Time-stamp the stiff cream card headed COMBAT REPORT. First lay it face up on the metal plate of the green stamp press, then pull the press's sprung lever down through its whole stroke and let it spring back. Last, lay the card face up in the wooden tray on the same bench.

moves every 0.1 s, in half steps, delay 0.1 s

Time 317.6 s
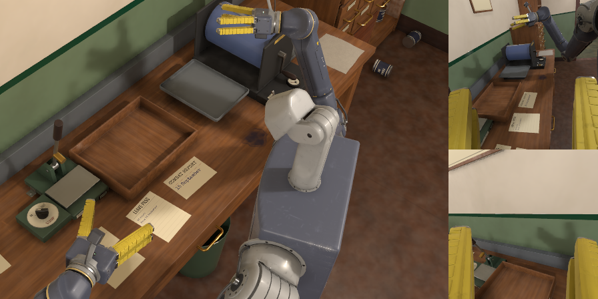C549 R519770610401507510512534593110e610841575 L466775436537511592593506463110e468846353

hold
R499510494501498498500 L504508507498502500500
R496524482503492495492 L510520518497502503500
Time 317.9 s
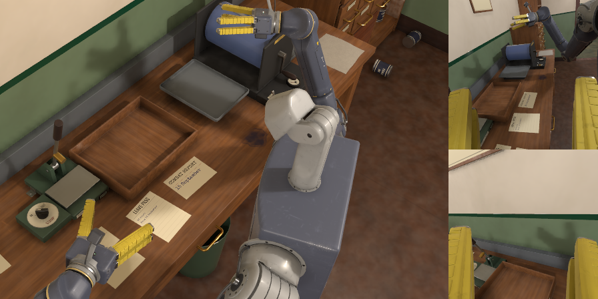C549 R519770610401507510512533593110e610841575 L466775436537511592592506462110e468846353

R491544469506486492500 L520536534493504506500
R485564456510480489486 L530554548490508509500
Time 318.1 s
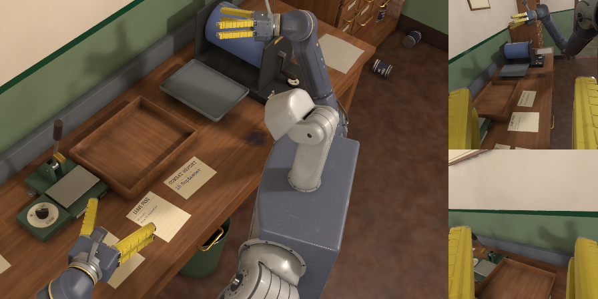C549 R518774607401509507509532594110e611841574 L468778439538513592592507461110e469847353

R483578446513474485500 L536566557488510511500
R484582442513472485493 L540570563488508511500e509516522
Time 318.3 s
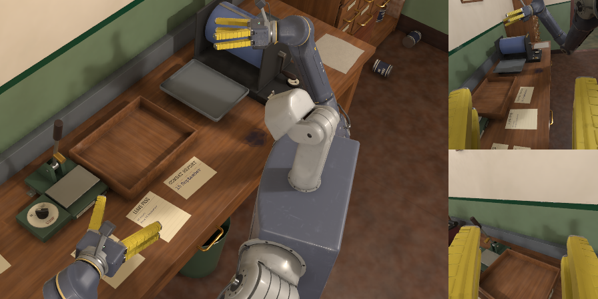C549 R516781602401513499503527596096e613843571 L471784444540518590590508458110e469848354

R484586442512472483500 L540572564486508511500e506516527
R482588443512472483493 L540574564487510513500e503512528
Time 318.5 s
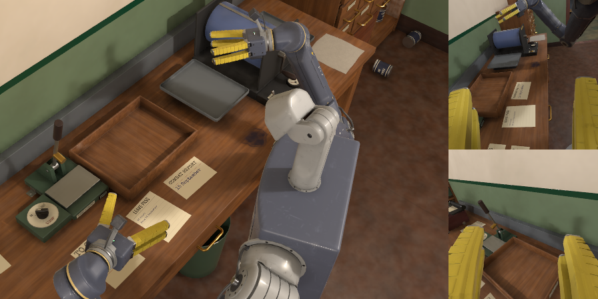C549 R515790596402519490495523597090e616844568 L475792451542523588589510455110e470850356

R482586441512470483500 L540574564487510513500
R484586440512470483493 L540574564486510511500
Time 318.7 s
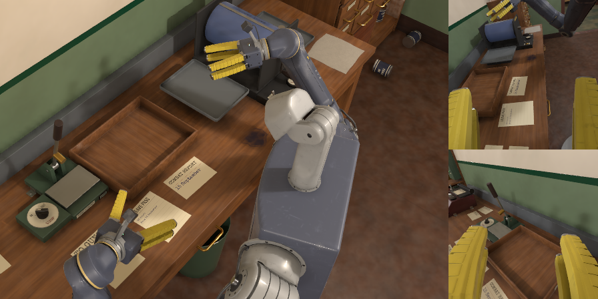C549 R513800590405526481486519597084e619845566 L480800458544529585586512451110e471851359

R484586442514472482500 L538574565484508512500
R484586442515472484493e515490501 L538572565485508514500
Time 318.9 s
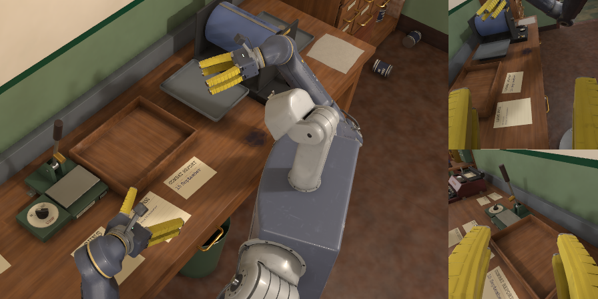C549 R511809583410533473476515596078e621844565 L484808465546535581584513447110e471852363

R484586442514472482500e510488506 L540572564487510513500
R485586444512472483493 L538574565486510511500
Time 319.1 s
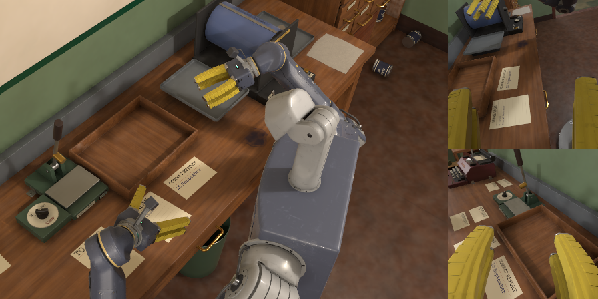C549 R509818577415539466467511594071e623843565 L488815472547542578581514443110e471853366

R484584442512472483500 L538572565484508512500e496506552
R484584442514472482492 L538572565485508514500e497506556
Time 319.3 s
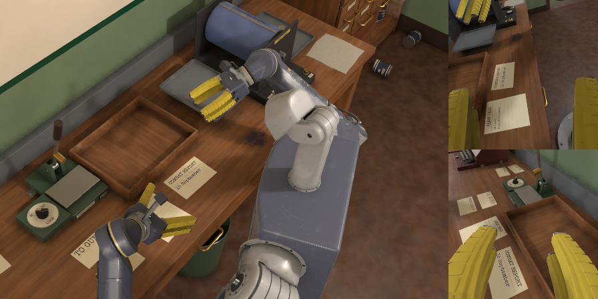C549 R507827571421546459459510590065e624842566 L492823479548547574578515439110e470854371

R484586442514472482500 L539572567487510513500
R485586444512472483493 L538574565486510511500
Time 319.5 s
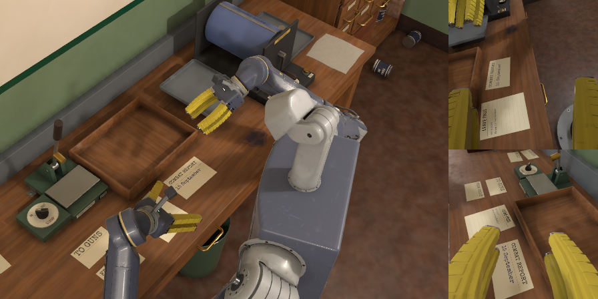C549 R506834566427551455452508587059e624840568 L495829484548552571576515437110e470854377

R485586446512472483500 L538574565487508513500
R486584450515472484500e467484535 L538572565487508513500
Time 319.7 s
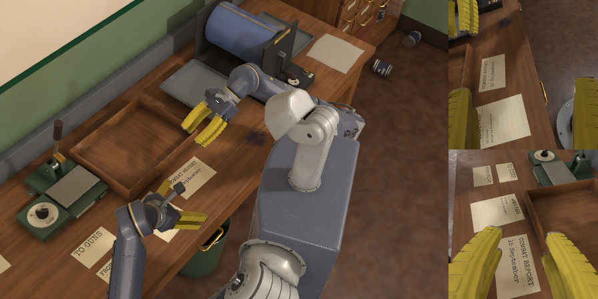C549 R504846558437559449442508581053e622837572 L501839493549558565572515432110e470855383

R488578460513478487500e469496524 L538572565487510513500
R491572471508488490500 L538574565486510511500
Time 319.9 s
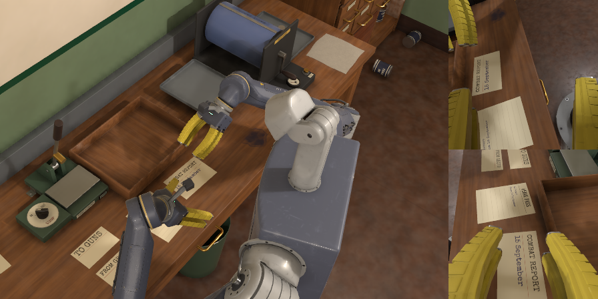C549 R502855553446565447434507575053e619836575 L505846500548563560569515429110e470855390

R496568482503494495500 L534576558486508511500e516504560
R498568492502498500497 L528580549490506511500
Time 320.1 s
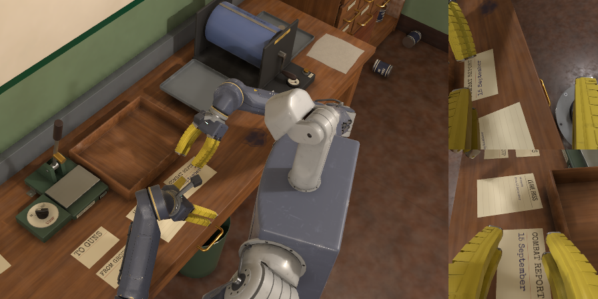C549 R501863550450568446432507573053e616836576 L509854507548568555565514426110e471855397

R500564498 L518576531494502508500
R501554498 L507564513497500503500
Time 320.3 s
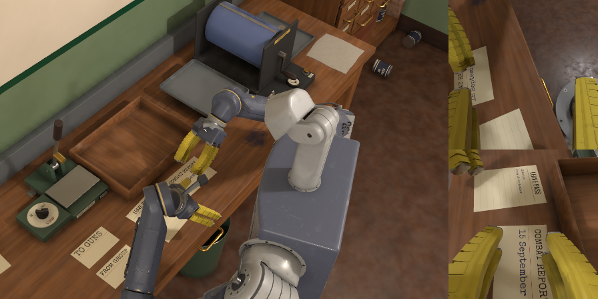C549 R501868550450568446431507572053e616839575 L511861511547571552564514424110e473856402

R500536500 L500540502
hold
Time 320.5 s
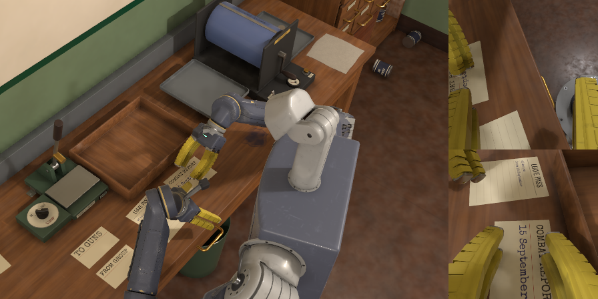C549 R501875550450568446431507572050e616840573 L512869512547572551563513424110e475857403

L498502500
hold
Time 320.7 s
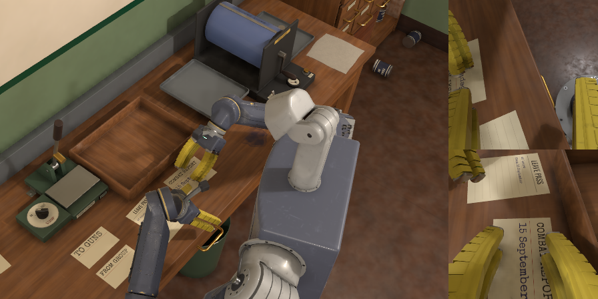C549 R501876550450568446431507572050e616841572 L512870512547572551563513424110e476858402

R500500500
L500500500
hold
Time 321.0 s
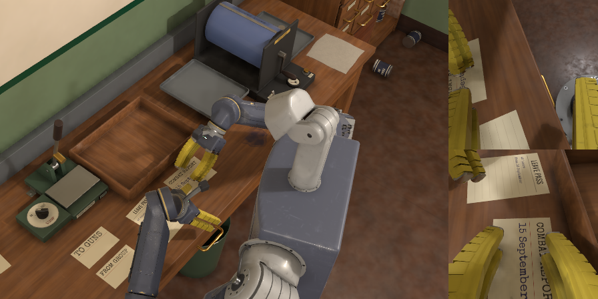C549 R501876550450568446431507572050e616841572 L512870512546572551564513424110e476858402

hold
R500504500
R504518499
R506530499
